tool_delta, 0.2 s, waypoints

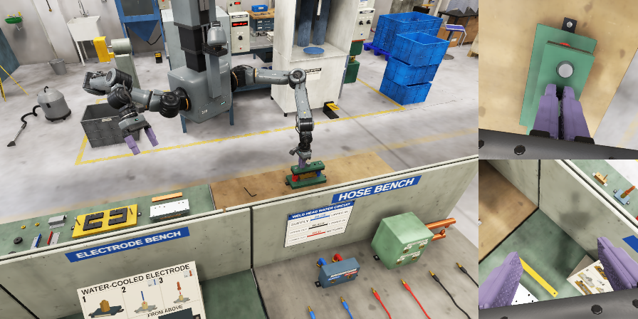R -387 629 885, 40 81 -43, -41 -26 -87, 94. L 347 1086 1296, 0 100 0, -32 0 95, 9. Base. Camera 2072, -2 62 78, 100 3 0

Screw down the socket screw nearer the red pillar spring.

R500500500 L500500499500500499515 B500500500
